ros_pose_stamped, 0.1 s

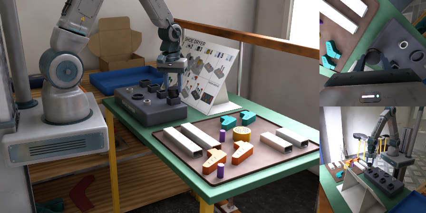R 474 123 141, 7 2 -100, -77 64 -4, 43. Base. Camera 37 -1063 560, 28 89 -36, 95 -31 -2
pose: {position: {x: 0.4742, y: 0.1231, z: 0.1407}, orientation: {x: -0.425, y: 0.905, z: -0.005, w: 0.034}}
gripper: {position: 0.0426}
base: {forward: 0.0000, left: 0.0000, turn_left: 0.000}

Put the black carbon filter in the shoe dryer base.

pose: {position: {x: 0.4391, y: 0.1734, z: 0.1426}, orientation: {x: -0.425, y: 0.905, z: 0.003, w: 0.037}}
gripper: {position: 0.0359}
